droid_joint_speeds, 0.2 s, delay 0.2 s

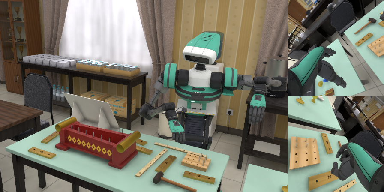R joints 28 27 -25 117 36 -79 3, 496 -88 141, 5 4 -100, 81 58 7, 6, tips 17 32 106, 18 63 108, 6 43 74, -10 41 66, -21 39 60. L joints 59 92 -34 128 86 -68 25, 437 301 320, 0 1 -100, -97 24 0, 96, tips 15 12 123, 21 -106 124, 4 -106 125, -13 -107 122, -28 -104 102. Torso joints 230. Base. Camera 1902 -36 867, -94 -18 -30, -20 98 4

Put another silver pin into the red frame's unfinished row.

[0.20, -0.45, -0.39, -0.50, -0.29, 0.18, 0.03, 0.94, 0.000, 0.000, 0.000, 0.000, 0.000, 0.000, 0.000, 0.000, 0.000, 0.000, 0.000, 0.000, 0.000, 0.000, 0.000, 0.00, 0.01, 0.00, 0.00, 0.00, 0.01, 0.00, 0.00, 0.000, 0.000, 0.000, 0.000, 0.000, 0.000, 0.000, 0.000, 0.000, 0.000, 0.000, 0.000, 0.000, 0.000, 0.000, 0.001, 0.000, 0.000, 0.00]
